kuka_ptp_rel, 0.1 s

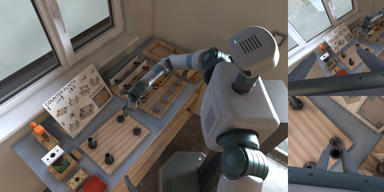R joints 29 45 -50 125 -149 91 59, 534 -249 115, 40 -1 -91, -2 -100 0, 31. L joints 27 58 16 122 -69 81 -31, 505 322 546, 44 -80 -41, -90 -38 -21, 128. Torso joints 834. Base. Camera 383 482 1205, 2 -62 -78, -100 -4 0

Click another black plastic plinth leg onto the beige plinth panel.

R: PTP_REL {A1 0.26, A2 -0.60, A3 -0.10, A4 -1.95, A5 -0.16, A6 -1.07, A7 -0.88}
R: GRIP(20.9)
